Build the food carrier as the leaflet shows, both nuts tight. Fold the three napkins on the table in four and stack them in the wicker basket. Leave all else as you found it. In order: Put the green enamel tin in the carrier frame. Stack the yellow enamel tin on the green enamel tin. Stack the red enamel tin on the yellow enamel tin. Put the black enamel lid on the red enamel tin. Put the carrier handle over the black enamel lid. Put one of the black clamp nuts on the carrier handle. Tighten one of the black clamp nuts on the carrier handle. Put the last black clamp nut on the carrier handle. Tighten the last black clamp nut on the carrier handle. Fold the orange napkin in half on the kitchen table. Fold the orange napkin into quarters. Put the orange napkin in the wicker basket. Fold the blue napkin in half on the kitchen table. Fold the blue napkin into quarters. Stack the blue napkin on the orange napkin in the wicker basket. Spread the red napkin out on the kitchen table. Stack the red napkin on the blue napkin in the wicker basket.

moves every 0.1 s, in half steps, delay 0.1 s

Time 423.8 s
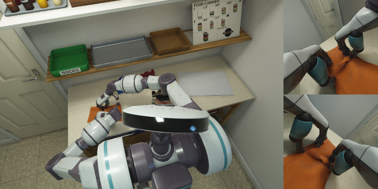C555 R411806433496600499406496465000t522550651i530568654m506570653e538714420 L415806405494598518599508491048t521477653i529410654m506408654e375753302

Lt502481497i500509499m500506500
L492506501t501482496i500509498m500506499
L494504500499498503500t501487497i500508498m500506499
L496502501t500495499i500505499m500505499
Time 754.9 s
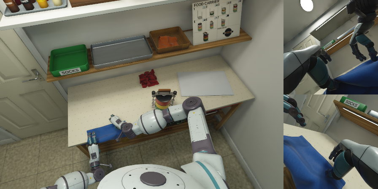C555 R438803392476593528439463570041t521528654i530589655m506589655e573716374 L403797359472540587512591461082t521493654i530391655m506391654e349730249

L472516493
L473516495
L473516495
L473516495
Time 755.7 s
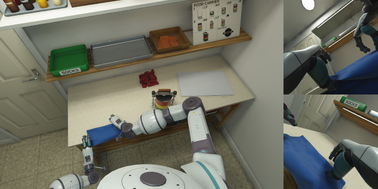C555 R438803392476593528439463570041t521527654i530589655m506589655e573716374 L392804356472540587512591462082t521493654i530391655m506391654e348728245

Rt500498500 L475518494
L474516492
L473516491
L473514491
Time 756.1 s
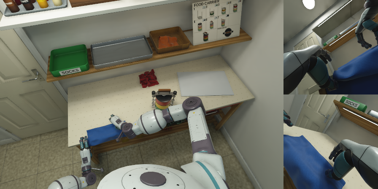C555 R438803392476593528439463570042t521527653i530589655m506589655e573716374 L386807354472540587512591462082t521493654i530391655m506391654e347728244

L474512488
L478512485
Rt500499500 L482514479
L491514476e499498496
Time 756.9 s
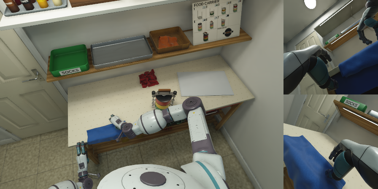C555 R438803392476593528439463570041t521527653i530589655m506589655e573716374 L381812346472540587512591461082t521493654i530391655m506391654e347727240

hold
hold
hold
hold
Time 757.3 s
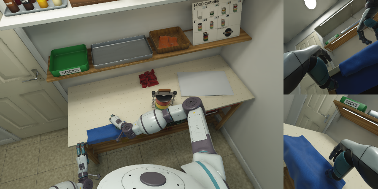C555 R438803392476593528439463570041t521527653i530589655m506589655e573716373 L381812345472540587512591461082t521493654i530391655m506391654e347728240

hold
hold
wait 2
R498498501499498498500t501499500 L511502502
R498492501497494499500 L525506504500498500500
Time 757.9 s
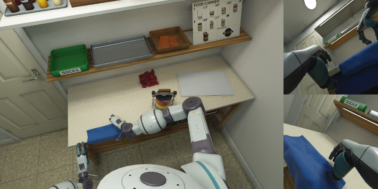C555 R438803392476593528439463570041t521527653i530589655m506589655e573716373 L381812345472540587512591461082t521493654i530391655m506391654e347728240

R494486502497492497500 L541510507
R494482500494490496500t499500500 L551512507502496499500
R489480500494488494500t499501500 L557510509502496499500e523536528
R489482500494486494500t499498500i500502500m500502500 L557512509502496499500e523536530
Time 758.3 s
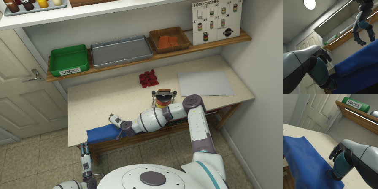C555 R437801392477594525435466567042t522526653i530589655m506589655e573712375 L389814346471540587513592462082t521493654i530391655m506391654e350733242

R487486498494486494500t500495500i500506500m500506500 L556510514501496502500e525536529
R487490498493486492500 L558512513501494502500e527538527
R483490500493482492500 L556508514
R480494499492478490500m500501500e463438515 L556510514500496500500
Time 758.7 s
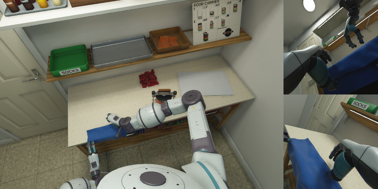C555 R435798392479596519427472562050t521523653i530593655m506593655e570704378 L401816349467539586514592464082t521493654i530391655m506391654e355740248

R475494501491476488500e450428516 L555508516502494499500
R471492502493474488500e442426515 L555506518502494499500
R468498501491474488500 L555510516500494500500
R465496502491476488500 L555506518
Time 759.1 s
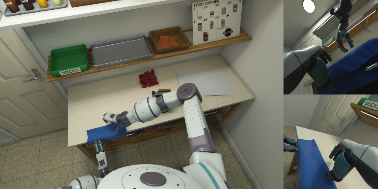C555 R430797391485598511415481549053t521522653i530595655m506595655e560691381 L412818353464538585515592465082t521493654i530391655m506391654e361748254

R461492503493476488500 L554504521500496500500e536530530
R460496502493478488500e399418492 L552504520501494502500e537530531
R467498503494482489500e411434488 L542504517e532526525
R475500502495486493500e429454487 L532504512500498500500e522520515
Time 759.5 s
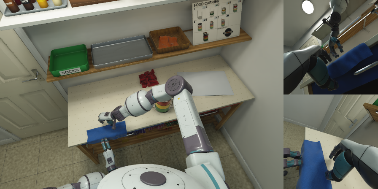C555 R424796391491599505407490535053t521522653i530595655m506595655e542674380 L422819356461538584516593466082t521493654i530391655m506391654e369755260

R486496503e461472491 L515500507
Re486490497 L507500502
hold
hold
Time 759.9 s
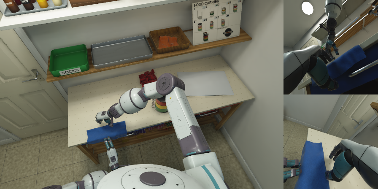C555 R419796392495600502404495528053t521522653i530595655m506595655e533668378 L428820358460537584516593466082t521493654i530391655m506391654e372758262

hold
hold
R500500500
hold
R499502498499500498500e496498499 L499500503t500502500i500498500m500497500
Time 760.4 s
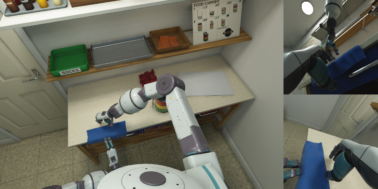C555 R419796391495600502404495528053t521522653i530595655m506595655e533668379 L428820359460537584516593466082t521493654i530391655m506391654e372758262

R495514493498500494500e475498494 L493500511t500505500i500495500m500495500
R491526488497500491500e458498490 L487498522
R492528490497500492500e470510494 L484498531
R498530494e494528500 L487502534
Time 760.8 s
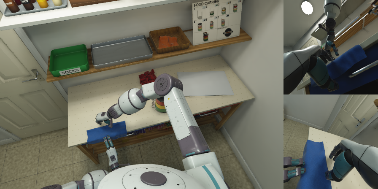C555 R419798390498600501404498528053t521522653i530595655m506595655e528668377 L427819361460537584516593466090t521497654i530387655m506387654e372757262

R502528499e510536505 L493502534
R501520502e512534504 L493498534
R502518499e512530504 L494500525
R500514500e514526503 L493498517
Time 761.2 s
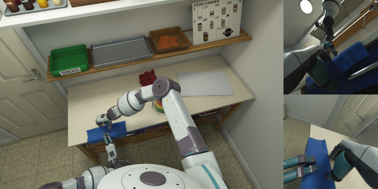C555 R418804389500600500404500528053t521522653i530595655m506595655e528674378 L424820368460537584516593466092t521498654i530386655m506386654e372757266

R498508501e514522503 L496498508
R499506498e511520502
Re509512501
hold
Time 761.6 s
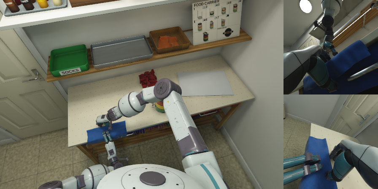C555 R418806389500600500404500528053t521522653i529594654m506594655e530678378 L423819370460537584516593466092t521498654i530386655m506386654e372756267

hold
Rt500502500i501498500m500498500
Rt500503500m500499500e503506501
Rt500507499i500496499m500498499e507512502
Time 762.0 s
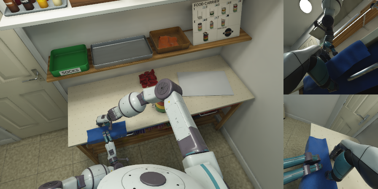C555 R418806389500600500404500528052t521522653i530595655m506594655e531679378 L423819370460537584516593466092t521498654i530386655m506386654e372756267

Rt501512498i500493499m500496499
hold
Rt501506500
Rt500504500i500496500m500497500e502504499
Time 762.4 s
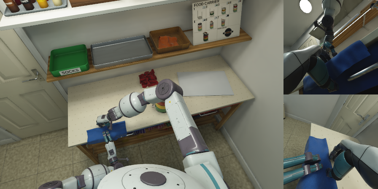C555 R419806389500600500404500528037t522533651i530589654m506590654e532680379 L424819370460537584516593466092t521498654i530386655m506386654e372756267

R500502500t500501500e507510502
Rt500504500i500496500m500497500e510514503
Rt500502500e511518502
Rt500500501i500499500
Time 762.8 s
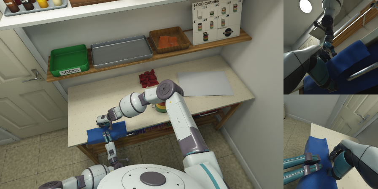C555 R418806389500600500404500528032t522535652i530586654m506587654e533682379 L424819370460538584516593466092t521498654i530386655m506386654e372757267

Rm500499500
Rt499498501m500499501
Rt499497501
Ri500500501e506510500
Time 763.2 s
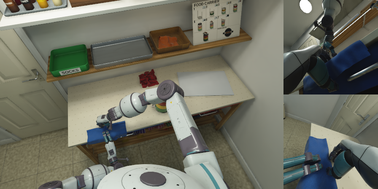C555 R418806389500600500404500528030t522535652i530585654m506586654e534683379 L423819370460537584516593466092t521498654i530386655m506386654e372756267

Rt500496501e511518500
Ri500499501m500499500e513520502
Re513522502
Rt500497500
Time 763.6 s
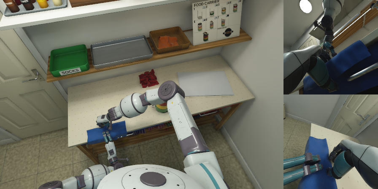C555 R418806389500600500404500528032t522534653i530585655m506585654e536685379 L424819370460537584516593466092t521498654i530386655m506386654e372756267

Rt500497500
Rt500497500
R502506499t499500500i500498499e504510501
Rt500505499i500496499m500499499e509518501
Rt501509498i500493498m500497499e509518501
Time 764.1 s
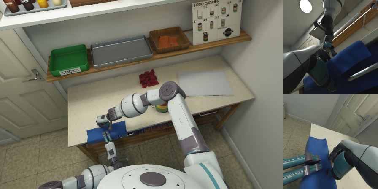C555 R418806389500600500404500528033t521531653i530585655m506585654e537687379 L423819370460537584516593466092t521498654i530386655m506386654e372756267

Rt501513497i500491498m500496499
hold
hold
Rt501507498i500495499m500497499e502506499
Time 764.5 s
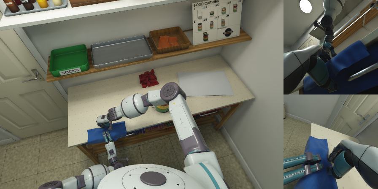C555 R419806389500600500404500528020t522540651i530577653m506581653e539689379 L424819370460537584516593466092t521498654i530386655m506386654e372756267

Rt501505499e508514499
Rt501508498i500493498m500496499e510518498
Rt500507499e510520498
Rt500505499i500496499m500497500
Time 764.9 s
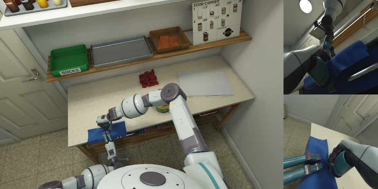C555 R418807389500600500404500528008t523547649i530573652m506578652e540691379 L423819370460537584516593466092t521498654i530386655m506386654e372756267

Rt500501501i500499501e504510501 L500502500
Rt500497501i500501501m500499501
Rt500505499i500496499m500497500
Rt501512496i500491497m500494499
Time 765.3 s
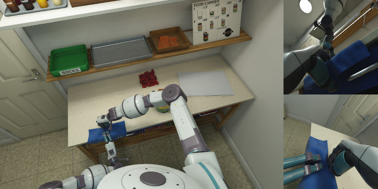C555 R418807389500600500404500528001t523551649i530570652m506575653e541693379 L424819370460538584516593466092t521498654i530386655m506386654e372756267

hold
R500502500t501511496i499490497m500496499
Rt502510496i499490497m500497499
Rt502509497
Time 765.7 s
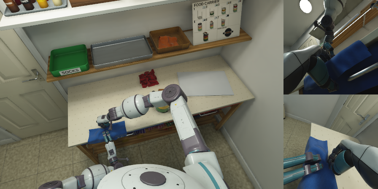C555 R418807389500600500404500528000t522557648i530567651m506570652e541693379 L424819370460537584516593466092t521498654i530386655m506386654e372756267

Ri500490497m500497500
Rt503511496i500489496
Rm500497500
Rt503512495i499488495
Rm500497499
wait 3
L501494497t500498500i500502500m500503500
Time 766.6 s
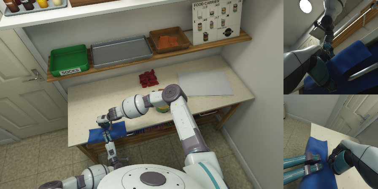C555 R418807389500600500404500528000t520556649i530567653m506566652e541693379 L424819370460537584516593466092t521498654i530386655m506386654e372756267

L501490496t500495500i500504500m500505500
L501488496t500492500
L502488495t500496500i500505500m500506500
L502490493t500495500i500507500m500505500
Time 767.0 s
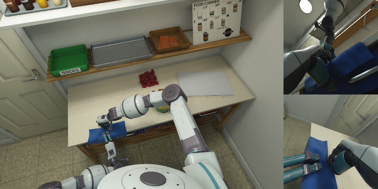C555 R418807389500600500404500528000t520556649i530567653m506566652e541693379 L424817370460538584516593466082t521493654i530390655m506391654e371756266

L502494493t500493500i500510500m500506500
L502494495t500490500i500510500m500505500
L503494497t500490500i500504500m500505500
L502494495t500498500i500504500m500505500
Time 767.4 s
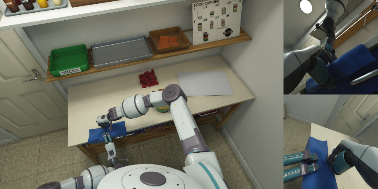C555 R418807389500600500404500528000t520556649i530567653m506566652e541693379 L424816368460538584516593466065t521485654i530401655m506398654e371755265

L502492493t500498500i500505500m500505500
L502490493t500498500m500505500
L502490493t500495500i500505500m500505500
L502490493i500505500m500505500
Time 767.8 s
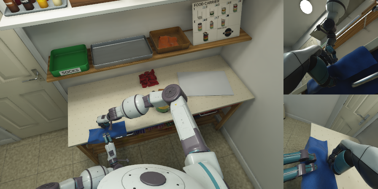C555 R418807389500600500404500528000t520556649i530567653m506566652e541693379 L425814367460538584516593466056t521481654i530405655m506404655e370755264

L502492493t500496500i500506500m500505500
L502492493t500496500i500505500m500505500
L502492493t500495500i500505500m500505500
L502492495t500495500i500504500m500505500
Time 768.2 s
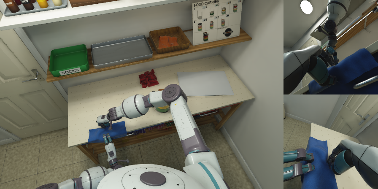C555 R418807389500600500404500528000t520556649i530567653m506566652e541693379 L425812365460538584516593466045t522476654i530412655m506410654e369754263

L502494495t500495500i500505500m500505500e498496505
L502496495t500495500m500505500
L501496496t500494500i500504500m500505500
L501496497t500494500i500504500m500505500
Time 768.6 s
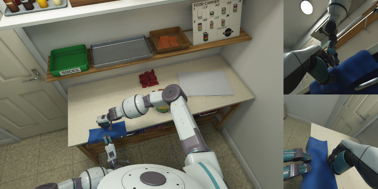C555 R418807389500600500404500528000t520556649i530567653m506566652e541693379 L426811364460538584516593466034t522470654i530417655m506416654e368753263

L501498497t500494500i500504500m500505500
L501500497t500494500i500504500m500504500
L501500497t500496499i500503499m500501500
L501502497t500489497i500509498m500504499
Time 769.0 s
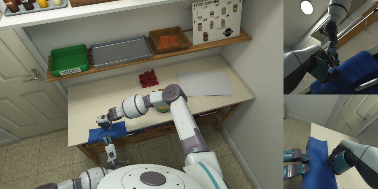C555 R418807389500600500404500528000t520556649i530567653m506566652e541693379 L426810363460537584516593466021t522463654i530422655m506421655e368753263

L501504497t499497500i500503500m500503500
R500500500e504506499 L501506497t499497500i500503500m500505500
R500496500e508510499 L501506497i500502501m500504500
R500490500e508504499 L502506499t500497500i500504500m500505500
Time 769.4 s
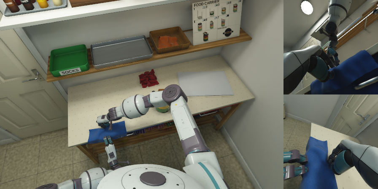C555 R419806389500600500404500528000t520556649i530567653m506566652e542693379 L426811363460537584516593466012t521458653i530426654m506425654e368753263

R500486500e504494501 L502504499t500496500i500504500m500505500
R498482501e503488501 L500502500i500505500m500505500
R500486500e501490502 Lt500496500i500504500m500505500
R500486500e501490504 Lt500496500i500505500m500505500
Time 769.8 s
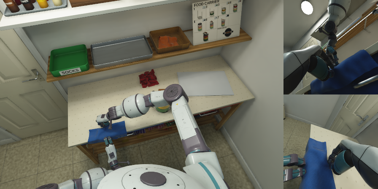C555 R418804390500600500404500528000t520556649i530567653m506566652e543693379 L427812363460537584516593466004t521455653i530431655m506431654e369754263

R500484500t501491505i500503502m500502503e501488502 Lt500496500
R500488500t501493505i500501502m500500503e501492502 Lt500496500
R498490501t501494504i500500502m500499502e500492500 L500498500t500499500
R500498500t501501501i500496500m500497500e500498500 Lt501491497i500507498m500504499
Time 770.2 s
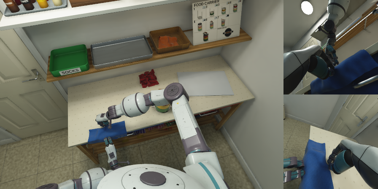C555 R418801390500600500404500528000t520551652i530569654m506567654e544691380 L426812363460537584516593466000t521451653i530435655m506435654e369754263

Rt501505499i500497499m500498499e500498500 Lt502482493i499514495m500506497
Rt502515495i499491496m500495498 Lt502480492i499515494m501507497
Rt503523491i499485494m501492497 Lt502488496i500509496m500502499
Rt502516494i499489496m501495498 Lt501497499i501504499m500499501
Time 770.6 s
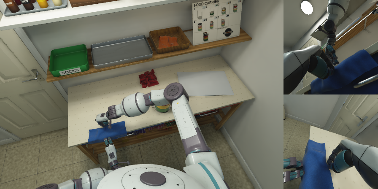C555 R418800390500600500404500528000t521553652i530566654m506563654e544690380 L426812363460537584516593466000t521448652i529436655m506439653e369754263

R500500500500502500500t502511496i500493497m500499499 L501500496t501498499i501502499m500498501
R500500500500506500500t501492500i500508500m500508501 L499498492t500502500i500498500m500495501
R500500500500512500500t501480501i501526502m499521501 L500496487t500504500i500494500m500494500
R499498503501516502500t500467502i500528501m500526502 L502494487t500508501i500488502m500490501
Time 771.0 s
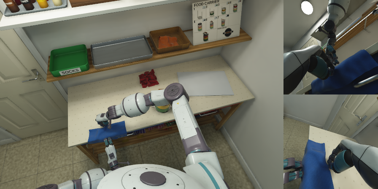C555 R418800390500600500405500531000t521552652i530569654m506566654e544691380 L426812362460537584516593466000t521450652i530435655m506436654e368754262

R501500504501518502500t499472501m500518500 L503496486t500504500i500495500m500495500
R501500504502520499500t499484500m500514500 L503500486t500506501i500496500m500494501
R501500502502520499500 L503504486500498500500t500502500m500498500
R498500501501520502500 L503508486t500506500i500495499m500494500
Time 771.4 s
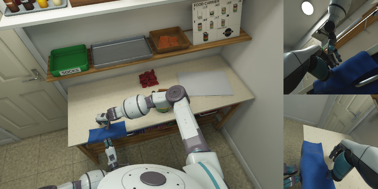C555 R419800390499600500409499542049t521522654i530595655m506589654e546696379 L427811359460538584516593466007t521456653i530428655m506429654e368754261

R500500500501520502500t501500500i500499500 L502508487t501502500i499498499m500497499
R499498503503520501500 L502508489t501505500i499495500m500495500
R501500502502520499500e495512498 L502508493t501502500i500498500m500498500e504508488
R499500503502518499500 L500508500t500505500i500495500m500495500
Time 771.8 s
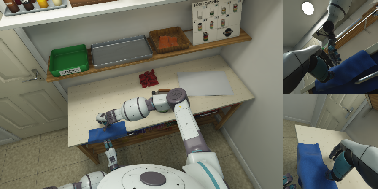C555 R418800391498600501418498557053t521521653i530595655m506594655e548701378 L428813356460538583517593466017t521461653i530423654m506423654e368755259

R499498503502518499500 L499506503t500503500i500498500m500497500
R500500500500520500500 L499508503t500506500i500494500m500494500
R500500500501520502500 L501508502t500503500i500498500m500498500
R499498503503520501500 L499506503t500505500i500495500m500495500
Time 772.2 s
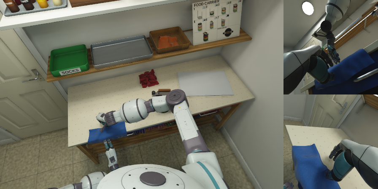C555 R418800391498600501427498568053t522521653i530594655m506594655e547704378 L427814356459538583516593466027t521466653i530418654m506418654e369756258

R499498503502520499500 L499506503t500502500i500498500m500498500
R498500501502520499500e488506496 L499508503t500505500i500495500m500495500
R499500503502518499500 L499508503t500502500i500498500m500498500
R501500502502514499500 L499508503t500505500i500495500m500495500
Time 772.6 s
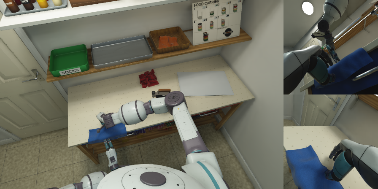C555 R418799391498600503438497578053t522521653i530594655m506594655e545707377 L427816357459537583517593466035t521470653i530414654m506414654e370757258

R501500502500508500500 L499508503t500503500i500498500m500498500
R500500500 L499506503t500506500i500495500m500495500
L499506503t500502500i500498500m500498500
L499508503t500505500i500495500m500495500
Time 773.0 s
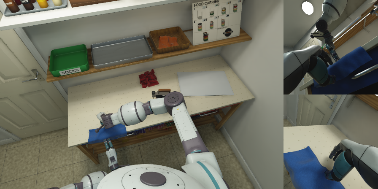C555 R418799392498600503442497581053t522521653i530594655m506594655e544707376 L427817358459537583517593466044t521474653i530410654m506410654e371757259

L499508503t500502500i500498500m500498500
L499508503t500505500i500495500m500495500
L499508503t500502500i500498500m500498500
L499506503t501505500i500495500m500495500
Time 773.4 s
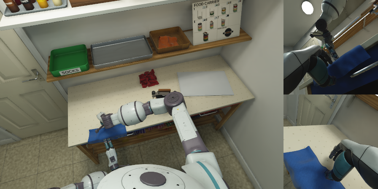C555 R418799392498600503442497581053t522521653i530594655m506594655e544707376 L427819358459538583516593466050t521477653i530407655m506406654e371758259

L499504503t501507500i500493500m500493500
Lt500510500i500490500m500490500
Lt500512500i500489500m500489500
Lt500512500i500489500m500489500
